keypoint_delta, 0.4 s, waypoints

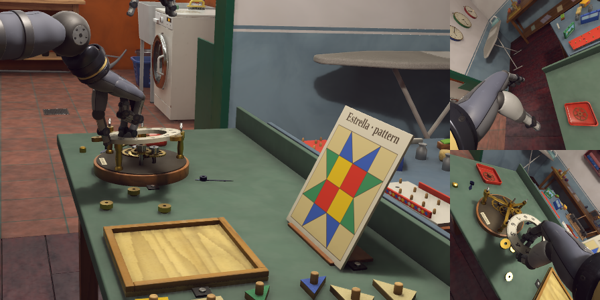R -183 313 1132, 3 100 0, 68 -2 74, 19, tips 18 28 124, 24 63 126, 5 61 124, -10 43 56, -22 42 51. L -175 120 1621, 0 100 0, -83 0 -56, 96, tips 15 12 123, 21 -106 124, 4 -106 125, -13 -107 122, -28 -104 102. Base. Camera 1230, 1 28 96, 100 -5 0

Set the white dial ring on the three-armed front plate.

R509480522519499513470499504t497528489i498484494m500493498r500500500l500500500 L500500500 B500500500
